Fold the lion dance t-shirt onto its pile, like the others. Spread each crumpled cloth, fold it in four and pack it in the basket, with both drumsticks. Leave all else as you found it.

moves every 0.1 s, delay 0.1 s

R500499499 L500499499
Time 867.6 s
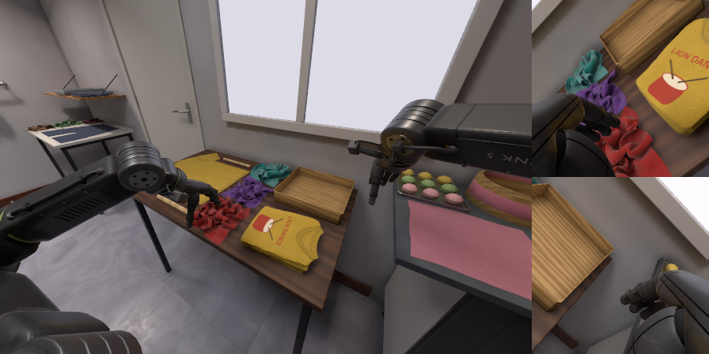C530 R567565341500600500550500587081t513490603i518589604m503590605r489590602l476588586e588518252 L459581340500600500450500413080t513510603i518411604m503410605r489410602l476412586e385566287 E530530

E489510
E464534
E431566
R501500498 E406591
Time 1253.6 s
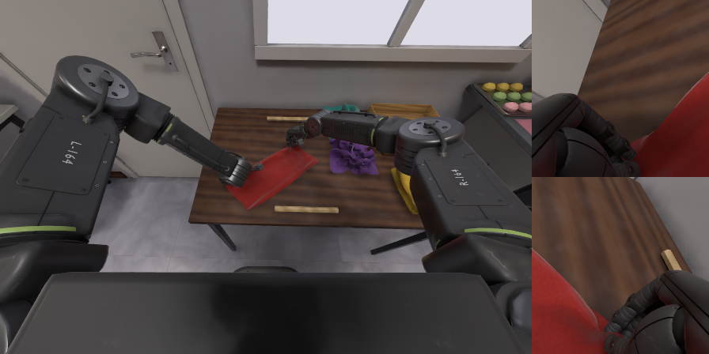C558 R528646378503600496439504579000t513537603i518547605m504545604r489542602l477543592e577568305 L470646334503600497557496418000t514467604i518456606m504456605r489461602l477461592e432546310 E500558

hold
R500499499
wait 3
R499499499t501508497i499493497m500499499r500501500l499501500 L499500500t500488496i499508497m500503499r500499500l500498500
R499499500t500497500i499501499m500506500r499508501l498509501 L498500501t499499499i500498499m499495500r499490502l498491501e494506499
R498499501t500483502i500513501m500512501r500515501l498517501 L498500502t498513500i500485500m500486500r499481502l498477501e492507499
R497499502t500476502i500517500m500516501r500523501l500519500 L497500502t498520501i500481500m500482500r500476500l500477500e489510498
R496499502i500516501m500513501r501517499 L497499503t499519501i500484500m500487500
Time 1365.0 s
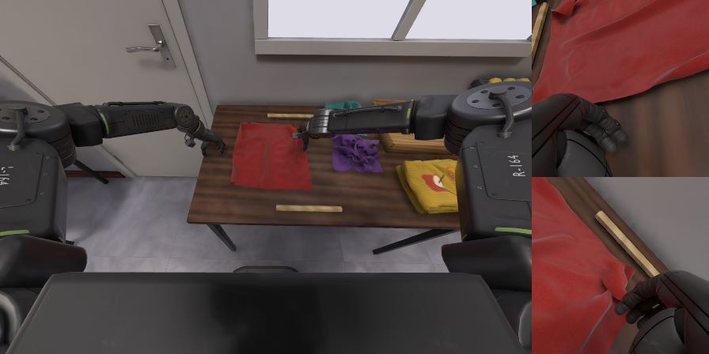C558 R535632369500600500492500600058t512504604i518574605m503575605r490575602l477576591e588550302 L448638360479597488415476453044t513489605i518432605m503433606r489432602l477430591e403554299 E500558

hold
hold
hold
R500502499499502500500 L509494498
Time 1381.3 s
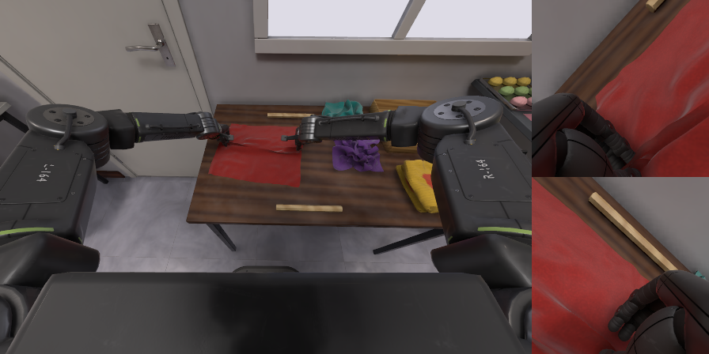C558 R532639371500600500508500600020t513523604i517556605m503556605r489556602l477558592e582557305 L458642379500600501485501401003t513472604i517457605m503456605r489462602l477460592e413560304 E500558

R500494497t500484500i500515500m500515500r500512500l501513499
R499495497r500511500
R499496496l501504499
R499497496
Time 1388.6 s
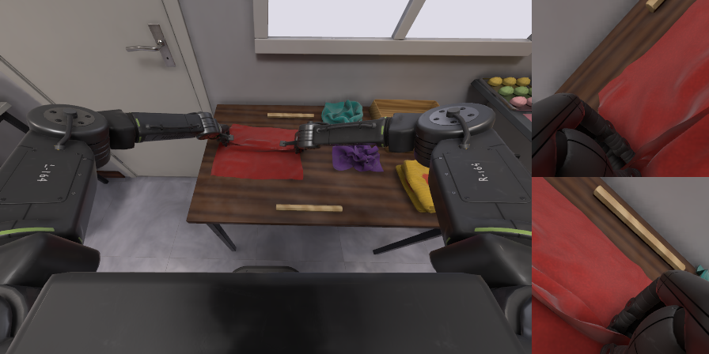C558 R531642368500600501510499600002t513529604i518543605m503545605r489538602l476540592e582560305 L458642379500600501485501401003t513472604i517457605m503456605r489462602l477461592e413560304 E500558

hold
R500501498t500504499i500497499m500498500 L500499499t500496499i500503499m500502500
R500500498t501510497i499494498m500497499 L500498499t501490497i500506498m500503499
Rt502516494i499491496m501495498 Lt501484494i500509497m501505498
Rt502517494i499490496 Lt502483494i499509497
L500498499
Lm500505498
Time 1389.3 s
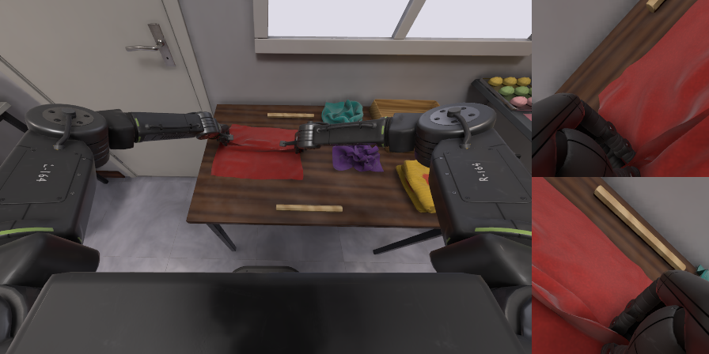C558 R531642368500600501510499600000t513530604i517542605m504543605r489538602l476540592e582560304 L458642378500600501485501401000t513471604i518458605m504457605r489461602l477461592e413560304 E500558

Rt502517494i499490496m500495498 Lt502483494i500510496m500506498
hold
Rm500494498
Ri499489495 Lt501481493i497511495m500507497
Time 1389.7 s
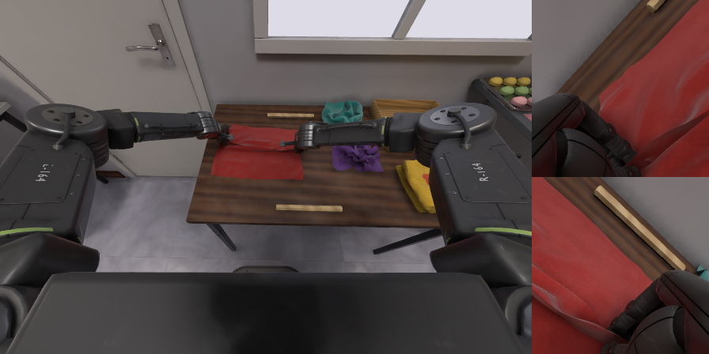C558 R531642368500600501510499600000t513530604i517542605m504543605r489538602l476540592e582560304 L458642379500600501485501401000t513471604i519459605m504457605r489461602l477461592e413560304 E500558

Rt502518493
hold
hold
R501494499 L501492499
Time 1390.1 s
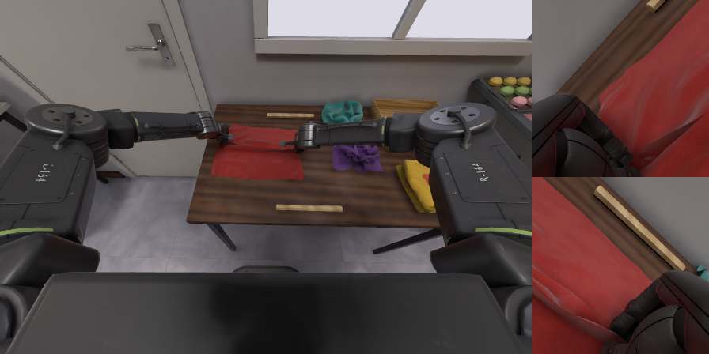C558 R531642368500600501510499600000t513530604i517542605m503543605r489538602l476540592e582560304 L458642379500600501485501401000t512470604i514458605m503458606r489461602l477461592e413560304 E500558

R500486499 L501485499
R500477500499500500500 L501476499
R499470499 L501471498499500500500
R499466499 L501467498
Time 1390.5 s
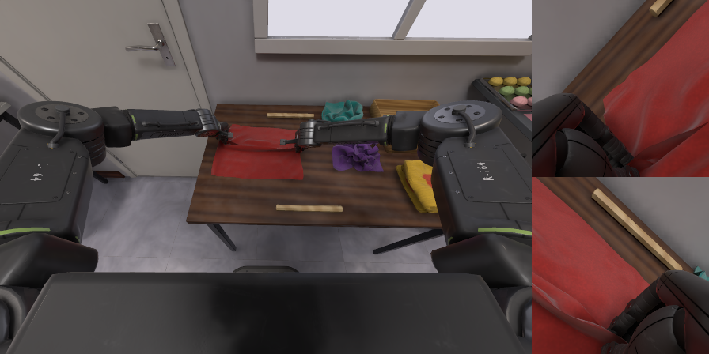C558 R531639368500600501510499600000t513530604i517542605m503543606r489538602l476540592e583558304 L458638378500600501485501401000t512470604i514458605m503458606r489461602l477461592e412558304 E500558

R499463499e504478499 L500463498e494478499
R499459501501499499500e504476499 L499459496501499500500e492476496
R498455503502497499500e505474498 L498455494502497500500e490474494
R497451507505493499500e506473496 L496452489505493499500
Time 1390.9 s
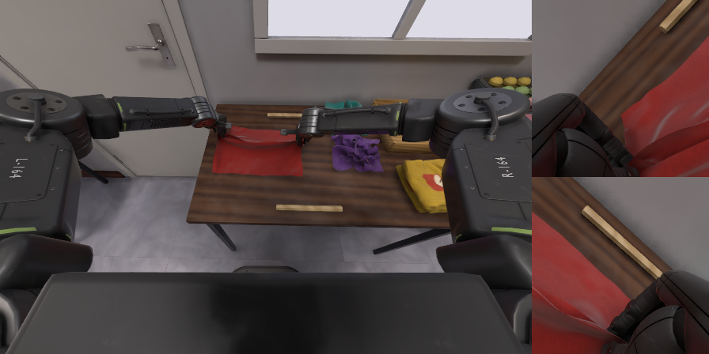C558 R531629368500600500510500600000t513530604i517542605m503543606r489538602l476540592e585552304 L459628378500600501486501401000t512470604i514458605m503458606r489461602l477461592e410552303 E500558

R496449510507490499500 L495450484507490499500
R496450514509487500500 L494451480509486499500
R495453517510485500500 L494454478510485500500
R494460518510483500500 L495460477510484500500
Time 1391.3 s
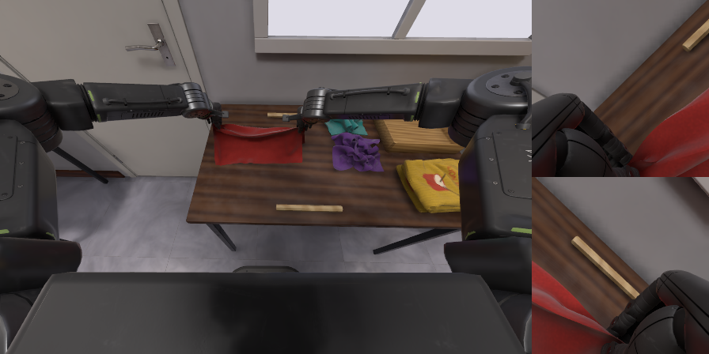C558 R530614371501600506501494600000t513530604i517542605m503543606r489538602l476540592e587544302 L457613375500600507494507400000t512470604i514458605m503458606r489461602l477461592e404544299 E500558

R493468518510483500500 L495467477509484501500
R491473518509483501500 L496474476509483501500e494490494
R489477518509483502500 L497477474508482501500e497490496
R487479519508483502500 L498480473508482502500e501490499
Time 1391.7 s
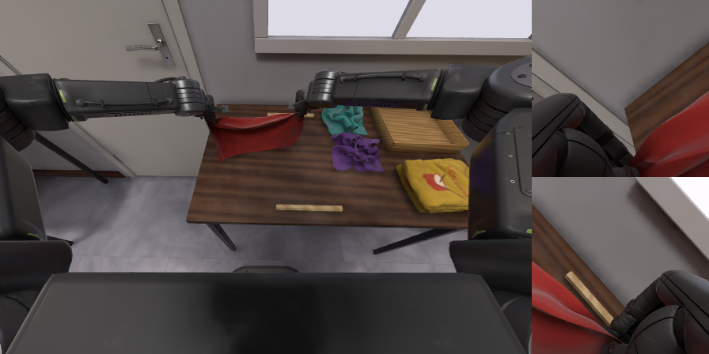C558 R528603377499599516484484597000t513530604i517542605m503543606r489538602l476540592e589541301 L455602369498599517511517402000t512470604i514458605m503458606r489461602l477461592e399540295 E500558

R485482519508482502500 L498482473507482502500e505487501
R484484520507482502500 L498484475507482502500e510480503
R483486520507482503500 L499487476506482502500e519471506
R482489520507483503500 L499489479506483503500e529458507
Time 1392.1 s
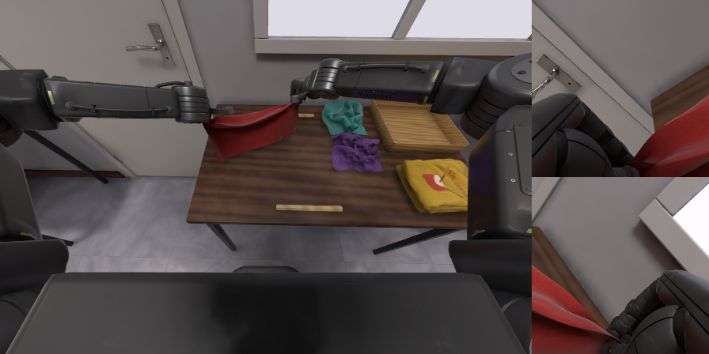C558 R523597384494597523466476591000t513530604i517542605m503543606r489538602l476540592e587540302 L454597361493597524528525407000t512470604i514458605m503458606r489461602l477461592e399536295 E500558

R482491521506484503500 L499491483506483503500e539450508
R482493521506485503500 L498493488505484504500e544451507
R483495522506486503500 L496495492505484504500e545457506
R482496522505487503500 L496497495504486504500e543467506
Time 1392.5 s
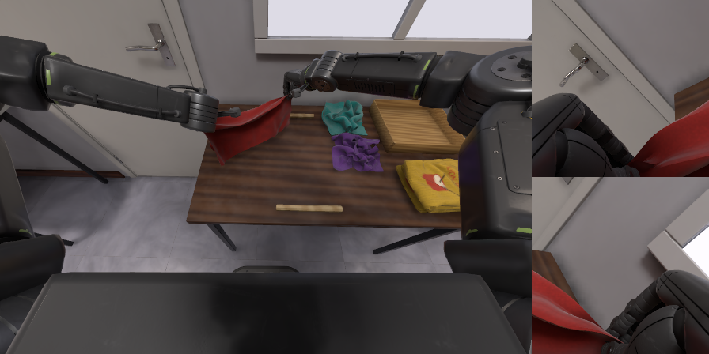C558 R518595390487595527452470582000t513530604i517542605m503543606r489538602l476540592e582540304 L454594356487595528543531415000t512470604i514458605m503458606r489461602l477461592e408524296 E500558

R482497523505488503500 L496497498504487503500e539475505
R483498522504489502500 L497498500503488502500e534482505
R485500520504491502500 L498498502503490502500e528488504
R489500513503493502500
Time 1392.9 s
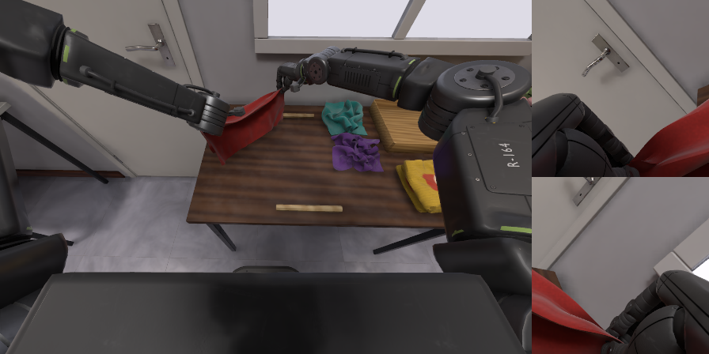C558 R512593398480594529442465574000t513530604i517542605m503543606r489538602l476540592e575546307 L452594355480593530553536423000t512470604i514458605m503458606r489461602l477461592e420514297 E500558

L499499500501496501500
hold
hold
L500499499
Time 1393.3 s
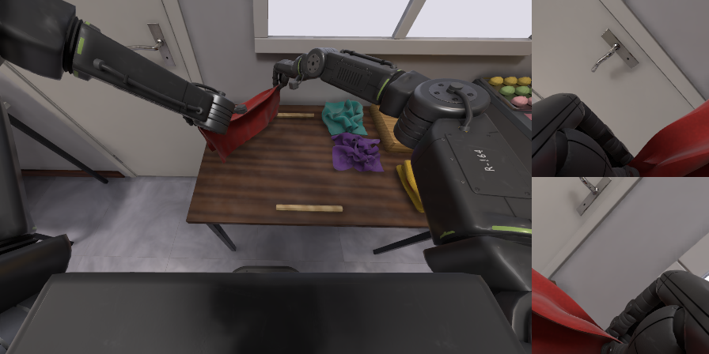C558 R509593401477593529439463570000t513530604i517542605m503543606r489538602l476540592e571552309 L452593355477593530557537427000t512470604i514458605m503458606r489461602l477461592e424512298 E500558

hold
hold
hold
hold
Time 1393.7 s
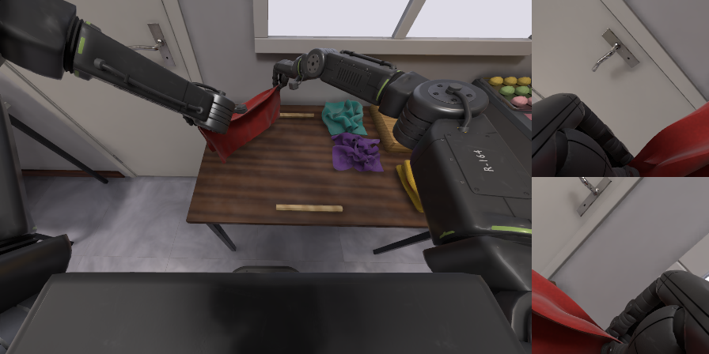C558 R509594402477593530439463569000t513530604i517542605m503543606r489538602l476540592e571553309 L452593355477593529558537427000t512470604i514458605m503458606r489461602l477461592e424512298 E500558

R500499498
hold
hold
hold
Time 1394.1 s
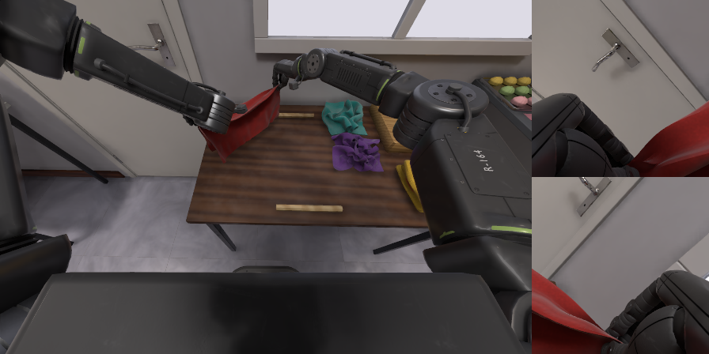C558 R509594402477593530439462569000t513530604i517542605m503543606r489538602l476540592e571553309 L452593355477593529558537427000t512470604i514458605m503458606r489461602l477461592e424512298 E500558

hold
hold
hold
hold
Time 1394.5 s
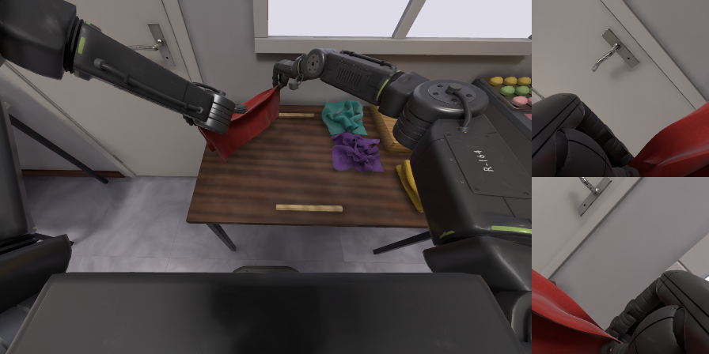C558 R509594402477593530439463569000t513530604i517542605m503543606r489538602l476540592e571553309 L452593355477593529558537427000t512470604i514458605m503458606r489461602l477461592e424512298 E500558

hold
hold
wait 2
R501504497499500500500 L501505498e506500503
R502510495498500499500 L502510496499500500500e510500504
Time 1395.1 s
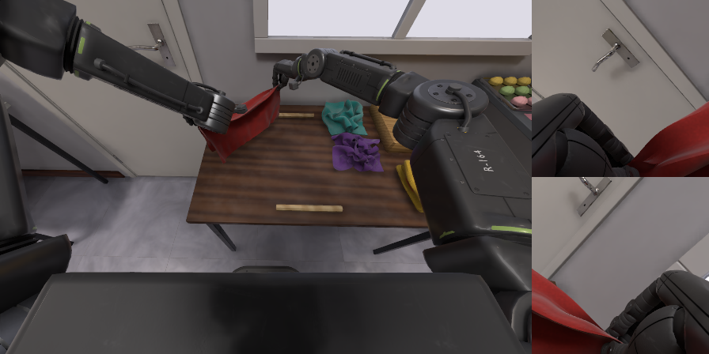C558 R509594402477593530439463569000t513530604i517542605m503543606r489538602l476540592e571553309 L452593355477593529558537427000t512470604i514458605m503458606r489461602l477461592e424512298 E500558

R503515493 L504516495498500499500e516500505
R505518491497500498500 L505519493497500498500e514503506
R507520488497500497500 L507520490497500498500
R510520485496500497500 L509521487496500497500
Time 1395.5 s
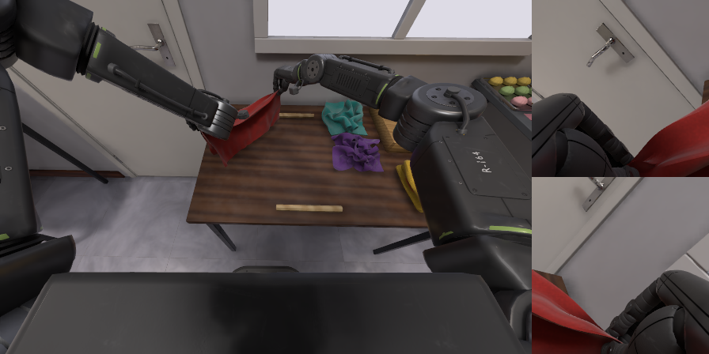C558 R510598400478594527438465570000t513530604i517542605m503543606r489538602l476540592e571554308 L453598354478594528558535427000t512470604i514458605m503458606r489461602l477461592e428512299 E500558

R513521482496500496500 L512521484496500497500
R515521479495500496500 L515521481495500496500
R516522478495500496500 L516522479495500496500
R517523477494500496500 L517523478495500496500
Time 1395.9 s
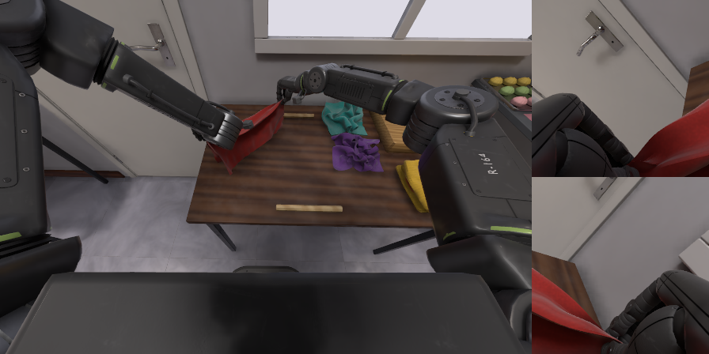C558 R513604396481595524437469572000t513530604i517542605m503543606r489538602l476540592e576554307 L456604350480595524559531425000t512470604i514458605m503458606r489461602l477461592e430515301 E500558

R517524477495500496500e515498494 L517525477495500496500e510514509
R517525476494500496500 L517526477494500496500e512515509
R517526476495500496500 L517527477494500496500
R517527476495500496500 L517527477495500495500
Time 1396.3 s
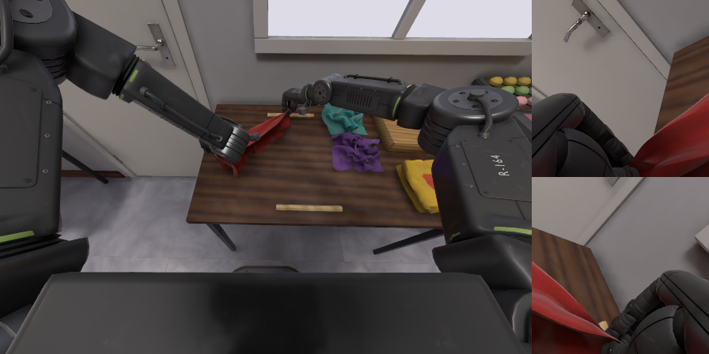C558 R519613388485597518436477573000t513530604i517542605m503543606r489538602l476540592e581553305 L462612343485597518560524424000t512470604i514458605m503458606r489461602l477461592e433519304 E500558

R518527476495500496500 L517527477495500495500
R517527476495500496500 L517527477495500496500
R517526476495500496500 L517527477495500496500
R516525476495500496500 L517526478496500496500
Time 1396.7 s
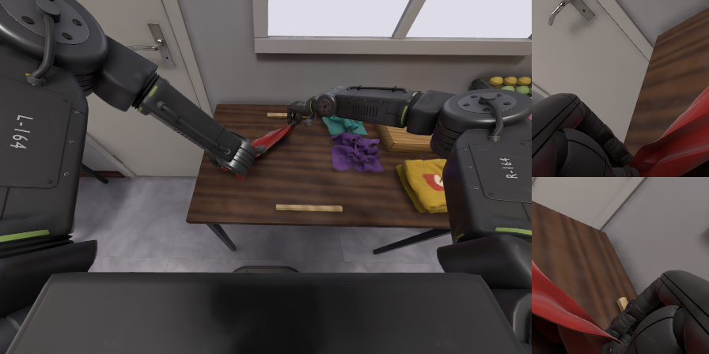C558 R524620382489598514435482574000t513530604i517542605m503543606r489538602l476540592e585553303 L467620337489598513561518423000t512470604i514458605m503458606r489461602l477461592e436525307 E500558

R516524477495500496500 L517525479496500496500e513521508
R515524478495500496500 L516525479496500496500e514519507
R514523480495500496500 L514524481495500496500
R513523481495500496500 L513523482495500496500
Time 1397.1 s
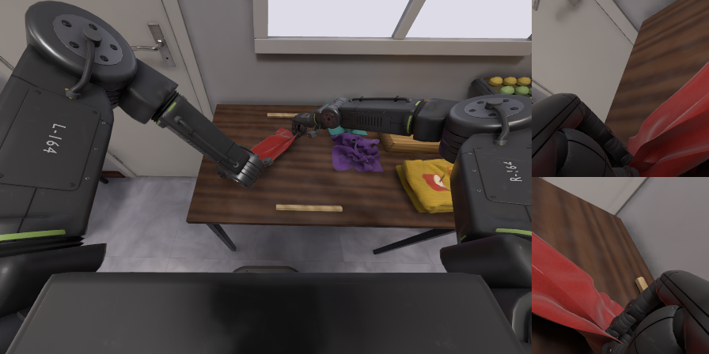C558 R530629375493599508435489575000t513530604i517542605m503543606r489538602l476540592e589554301 L473629329493599509562511422000t512470604i514458605m503458605r489461602l477461592e440532309 E500558

R512520483495500496500 L511521484495500496500e502522504
R510519485495500496500e501505500 L510519485495500496500e498522504
R509517487495500496500e499503500 L509517487495500496500e498519503
R507514489496500496500 L507515489496500496500
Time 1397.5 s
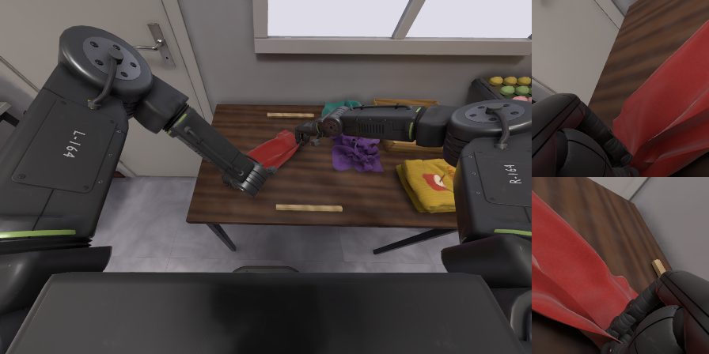C558 R533635371497600504435495575000t513530604i517542605m503543606r489538602l476540592e590556300 L476635325496600504562505422000t512470604i514458605m503458605r489461602l477461592e442537311 E500558

R505509492497500497500 L505510492
hold
L501502497
hold
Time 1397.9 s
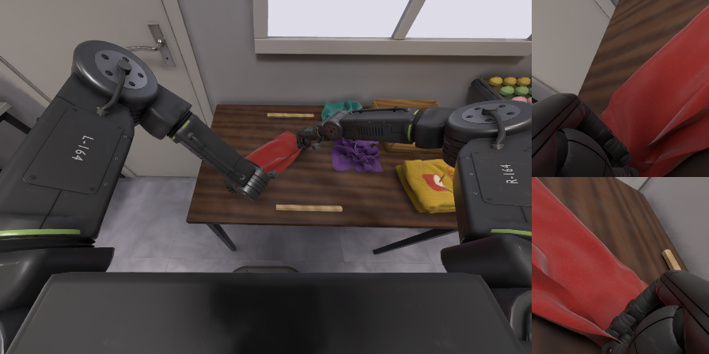C558 R536639368500600500434500576000t513530604i517542605m503543606r489538602l476540592e590556300 L478639322500600500562501422000t512470604i514458605m503458605r489461602l477461592e442541311 E500558

hold
R499499498
hold
hold
R496494502501500501500 L496494503501500501500
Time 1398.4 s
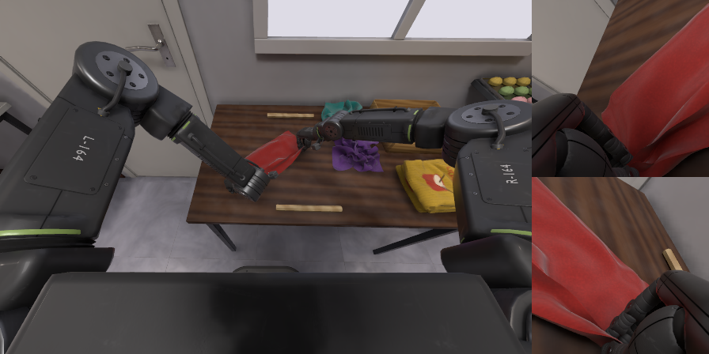C558 R536639368500600500434500576000t513530604i517542605m503543606r489538602l476540592e590556300 L478639322500600500562500422000t512470604i514458605m503458605r489461602l477461592e442542311 E500558

R493488507503500503500 L493488507502500502500
R489481512505499504500 L489481512504500503500
R486476515506499505500 L487476516505500504500
R483472518506500505500 L484472519506500505500
